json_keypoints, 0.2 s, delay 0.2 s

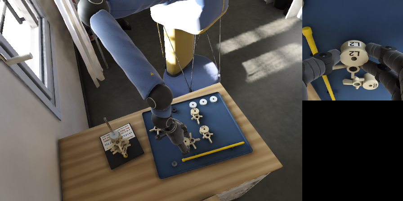R 521 -824 45, 22 27 -94, -79 62 0, 36, tips 0 -30 176, 15 29 178, -15 28 178. Base. Camera 742 -1154 935, -46 37 -81, 74 67 -11
{"arm": {"points": [494.6, -856.8, 157.8, 542.5, -841.7, 45.3, 498.6, -807.3, 45.1], "thumb": [0.0, -29.9, 176.0], "index": [15.2, 28.8, 178.1], "middle": [-15.2, 27.9, 177.6]}, "base": [0.0, 0.0, 0.000]}

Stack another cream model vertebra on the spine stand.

{"arm": {"points": [463.2, -879.9, 250.2, 508.0, -868.7, 137.6, 480.9, -838.2, 137.2], "thumb": [0.0, -19.6, 172.9], "index": [15.2, 19.7, 175.9], "middle": [-15.2, 19.8, 175.6]}, "base": [0.0, -0.1, 0.000]}
